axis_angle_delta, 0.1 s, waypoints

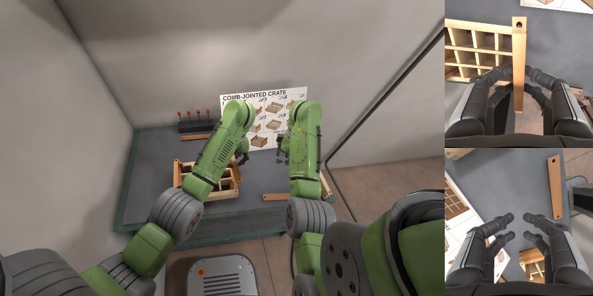R 486 -307 155, 0 0 -100, -94 33 0, 14, tips 19 -15 146, 18 15 146, -18 16 147, -18 -15 146. L 477 -94 179, 0 1 -100, 11 -99 -1, 12, tips 18 13 146, 18 -14 146, -18 -14 146, -18 14 146. Base. Head -6 54. Camera 107 -9 791, 58 -6 -81, -11 -99 0

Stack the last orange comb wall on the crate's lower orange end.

right position: 0.0 0.1 0.0; rotation: -0.65 0.13 0.75 0.6; gripper: 1.4; thumb: 0.0 0.0 0.0; index: 0.0 0.0 0.0; middle: 0.0 0.0 0.0; ring: 0.0 0.0 0.0
left position: -0.3 -1.8 -4.7; rotation: -0.10 0.00 -1.00 4.6; gripper: 0.0; thumb: 0.0 -2.2 -1.1; index: 0.0 3.1 -1.7; middle: 0.0 3.0 -1.6; ring: 0.0 -3.0 -1.6
base: 0.0 0.0 0.0
head: 0.8 -0.1
